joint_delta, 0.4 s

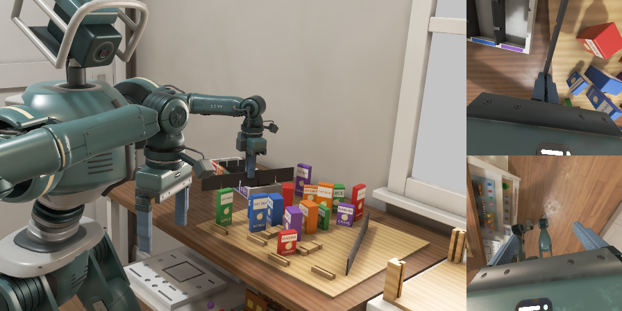R joints 111 54 -91 121 -71 98 -112, 364 -202 243, 0 0 -100, 0 -100 0, 110. L joints 106 115 -103 116 -96 94 49, 243 532 109, 0 1 -100, 74 -68 0, 3. Torso joints 398. Base. Camera 798 -958 647, -36 88 -29, 92 39 4

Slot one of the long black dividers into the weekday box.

R502500501499502502500500 L495532524455497511245497 T498 B500500500
